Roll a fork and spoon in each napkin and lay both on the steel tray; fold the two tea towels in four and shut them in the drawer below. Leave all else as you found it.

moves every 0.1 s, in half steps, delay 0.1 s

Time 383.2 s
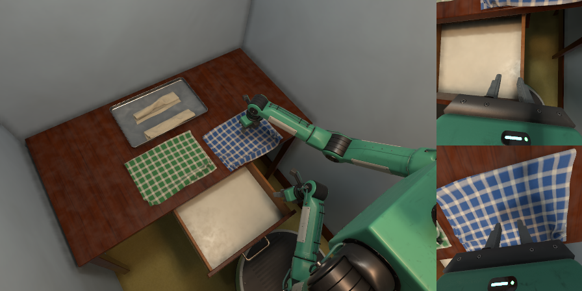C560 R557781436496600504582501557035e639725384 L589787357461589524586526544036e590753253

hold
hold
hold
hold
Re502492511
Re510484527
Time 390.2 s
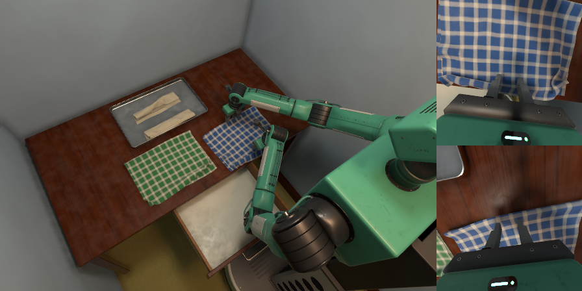C560 R539788456498600503582500557035e625719418 L568788418481594527582500557036e558748314

R503504495 L498504499497500498500
R505508493498500499500 L500508500496500495500
R507512493 L500512500495500494500
R507514493498500499500 L501512498493500495500e491494516
R507514493 L501514498493500495500e483492518
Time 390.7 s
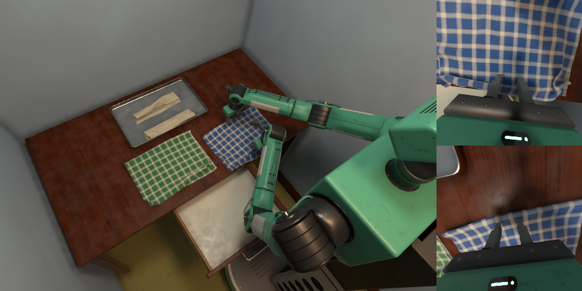C560 R540790455499600502582500557035e625720417 L568790419484596523582500557036e557748315

R505512493497500498500 L498514499493500495500e480492518
R507512493 L498512499493500495500e482492519
R505508493 L498510499493500495500
R505506493 L498506499
R502500497 L501502498
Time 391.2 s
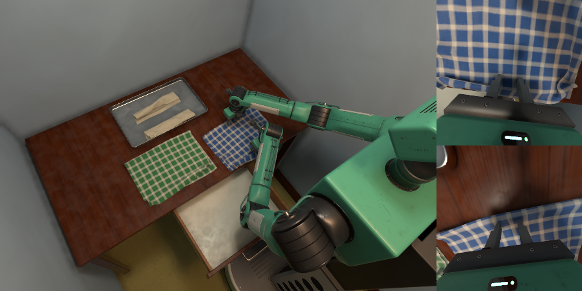C560 R541794454500600500582500557035e625720417 L568794419488598517582500557036e554746318

hold
R501498498
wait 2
R499500497 L498500499
R499504497 L498504499
R501506498 L498506499
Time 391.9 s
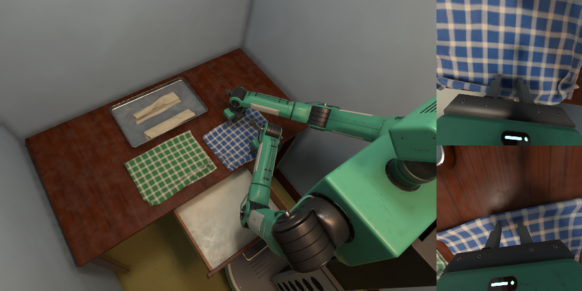C560 R541795454500600500582500557035e625720416 L568795419488598517582500557036e554746318

R501506498 L500506500
R499506497 L500506500
R499506497 L500504500498500499500
L498506499
R501506498498500499500
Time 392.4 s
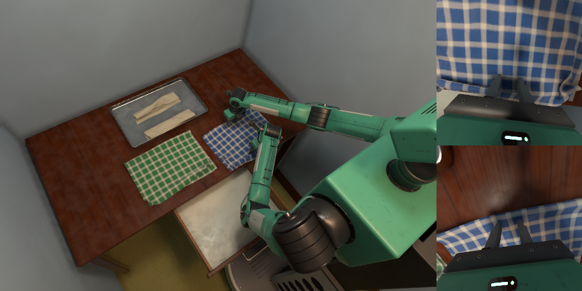C560 R541796454500600500582500557035e624720416 L568796419488598517582500557036e554746319

hold
R501506498500500500495 L498506499500500500495
hold
hold
R502506497
R502506497500500500496 L499506497501500498496
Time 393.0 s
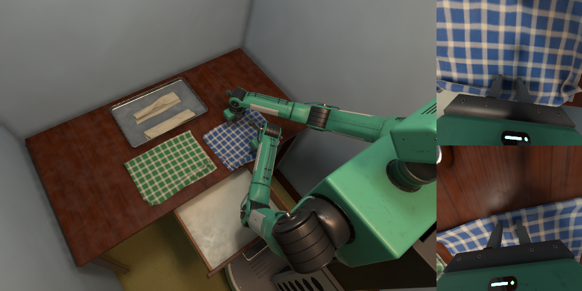C560 R541796454500600500582500557031e624720416 L567796419488598516582500557032e554746319

hold
R501506498500500500494 L499506497500500500495
hold
R501506498498500499496 L501506498500500500495
hold
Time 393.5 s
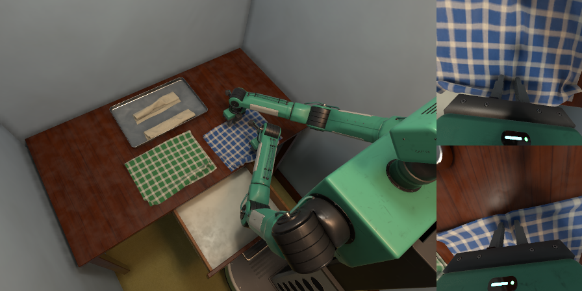C560 R541796454500600500582500557023e624720416 L567796419488598517582500557024e554746319

R504506498500500500495 L501506496500500500495
R504504498
R504506498500500500495 L501506496500500500495
hold
R502506497500500500497 L501506496500500500497
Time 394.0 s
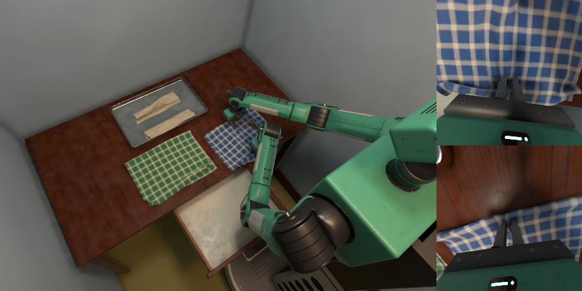C560 R541796454500600500582500557011e624720416 L567796419488598517582500557012e554746319

hold
R501506498500500500497 L501506496498500499497
hold
L499508497
hold
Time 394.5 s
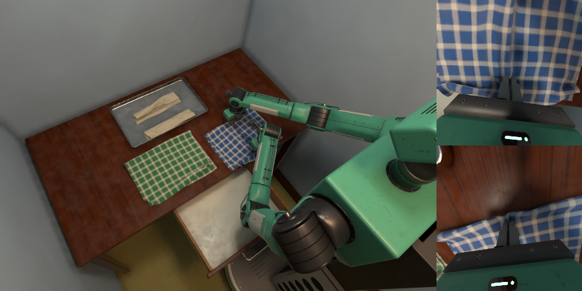C560 R541796454500600500582500557002e624720416 L567796419489598517582500557005e554746319

L501506496
hold
R502504497
hold
R502506497 L501508496
hold
hold
L501506496
hold
hold
hold
L499508497
hold
L501506496
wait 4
L501508496
hold
hold
hold
L501506496
hold
hold
hold
L501508496
hold
hold
hold
L501506496
hold
hold
hold
L501508496
hold
hold
hold
L501506496
hold
hold
hold
L501508496
hold
hold
hold
L501506496
hold
hold
hold
L501508496
hold
hold
hold
R501504498 L498502496
R502500501 L497498498
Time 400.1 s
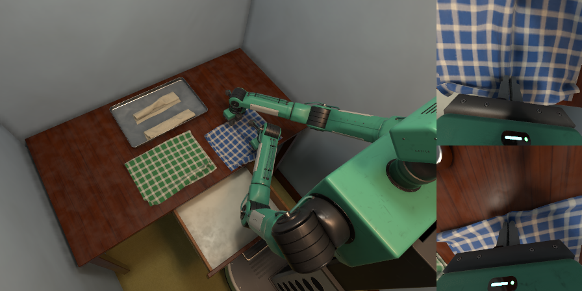C560 R541796454500600500582500557002e624720416 L567796419489598517582499557004e555746319

R499496504 L494496501
R497494508 L495492504499500502500
R493494507 L493492507
R490494510502500501500 L492494509
R491494513 L489498512e486492517
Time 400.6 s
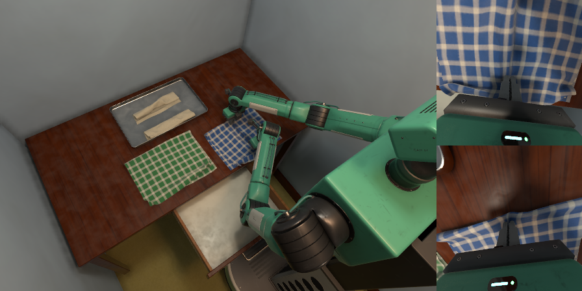C560 R540795455500600500582500557002e623719416 L566795421488598516582500557003e554746320

R490496515502500501500 L490498515e479490520
R488498514502500501500 L488498514e476488520
R489498512503500502500 L489500512e478488519
R491498513 L489502512
R492500512 L490504510
